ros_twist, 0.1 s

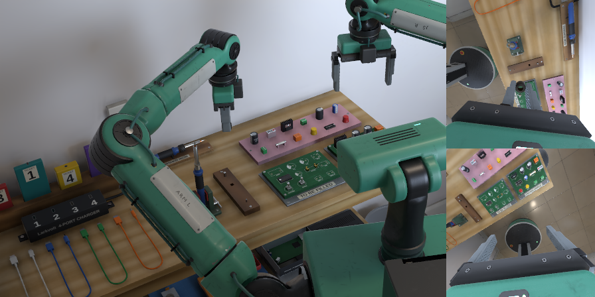R 574 -63 335, 0 0 -100, 0 -100 0, 110. L 602 257 248, 0 0 -100, 100 -9 0, 21. Base. Camera -838 337 1283, 79 -4 -61, -11 -99 -8

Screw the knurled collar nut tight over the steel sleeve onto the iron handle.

right_twist: {linear: {x: 0.000, y: 0.000, z: 0.000}, angular: {x: 0.00, y: 0.00, z: 0.00}}
right_gripper: {position: 0.110}
left_twist: {linear: {x: -0.074, y: 0.195, z: 0.052}, angular: {x: -0.04, y: 0.01, z: 1.20}}
left_gripper: {position: 0.016}
cmd_vel: {linear: {x: 0.000, y: 0.000}, angular: {z: 0.00}}
